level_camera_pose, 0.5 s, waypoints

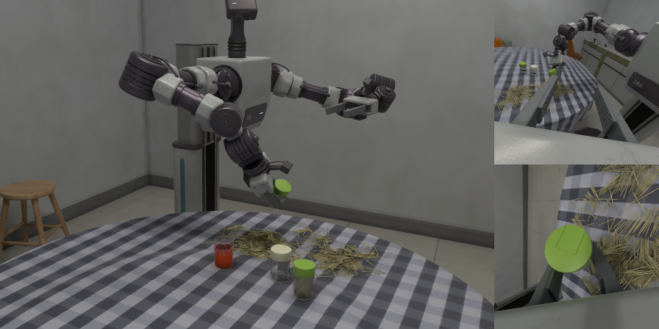R 93 441 1212, 45 78 44, 2 49 -87, 42. L 289 237 1467, -80 12 -59, -59 1 81, 65. Camera 546, 0 27 96, 100 -2 0
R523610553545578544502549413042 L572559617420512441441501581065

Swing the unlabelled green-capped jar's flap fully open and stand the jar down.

R533610558546575547538531413033 L563575588418537456452498588002
